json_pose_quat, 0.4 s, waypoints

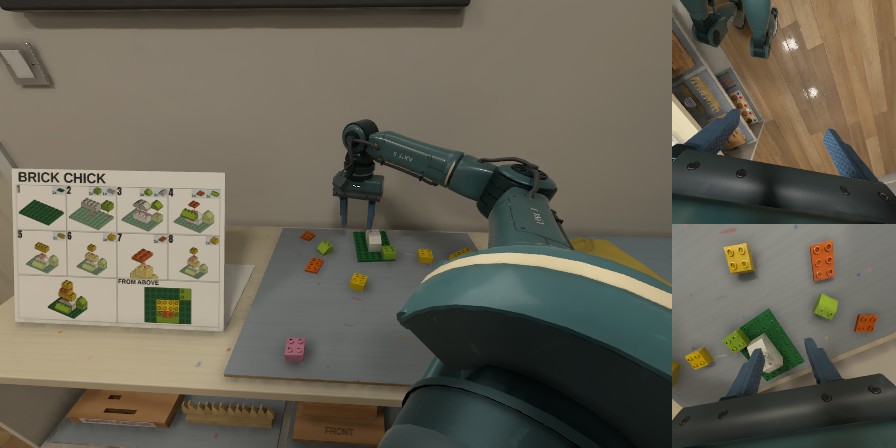R 418 -523 99, -1 1 -100, 91 40 -1, 54. L 282 306 277, 0 0 -100, 0 100 0, 110. Base. Head -49 32. Camera 88 -67 444, 56 -64 -53, -75 -66 0
{"right": {"position": [0.418, -0.523, 0.099], "rotation": [0.009, -0.546, -0.838, -0.001], "gripper": 0.054}, "left": {"position": [0.282, 0.306, 0.277], "rotation": [0.000, 0.000, 1.000, 0.000], "gripper": 0.110}, "base": [0.000, 0.000, 0.000], "head": [-0.851, 0.562]}

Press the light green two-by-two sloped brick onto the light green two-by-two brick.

{"right": {"position": [0.473, -0.473, 0.069], "rotation": [0.002, -0.759, -0.651, 0.000]}, "left": {"position": [0.282, 0.306, 0.276]}}
